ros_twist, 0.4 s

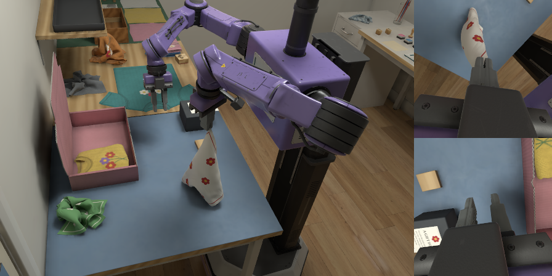R 427 -182 167, 0 30 -95, 100 -2 0, 25. L 350 97 291, -7 -14 -99, -89 -44 12, 1. Base. Camera 631 825 896, -28 -71 -64, -95 31 7

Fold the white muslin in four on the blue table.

right_twist: {linear: {x: 0.000, y: 0.000, z: 0.000}, angular: {x: 0.00, y: 0.00, z: 0.00}}
right_gripper: {position: 0.025}
left_twist: {linear: {x: 0.001, y: 0.001, z: -0.002}, angular: {x: -0.01, y: 0.01, z: -0.01}}
left_gripper: {position: 0.004}
cmd_vel: {linear: {x: 0.000, y: 0.000}, angular: {z: 0.000}}
